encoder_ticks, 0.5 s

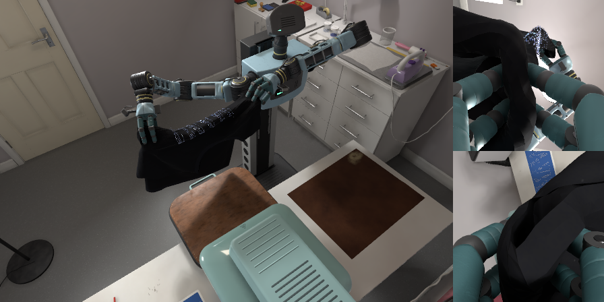R joints 99 133 -53 89 -80 85 -18, 182 -716 1242, 72 -33 -61, -56 26 -79, 1, tips 18 -5 132, 19 12 132, -19 10 132, -19 -6 132. L joints 133 3 -92 116 24 -20 -69, 223 -288 1257, 6 -98 -19, 2 -18 98, 1, tips 18 0 128, 19 -16 129, -19 -18 130, -19 0 128. Torso joints 695. Camera 995 -825 1991, -59 31 -74, 53 85 -7
3180,3559,1447,3064,1136,3010,1848,1,18,-5,132,19,12,132,-19,10,132,-19,-6,132,3561,2081,1001,3369,2318,1821,1266,1,18,0,128,19,-16,129,-19,-18,130,-19,0,128,695

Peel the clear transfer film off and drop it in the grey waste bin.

3182,3579,1452,3074,1134,3014,1855,0,18,21,115,19,-25,108,-19,-27,107,-19,29,106,3565,2081,1005,3376,2320,1813,1269,0,18,-15,118,19,12,114,-19,12,114,-19,-25,110,695
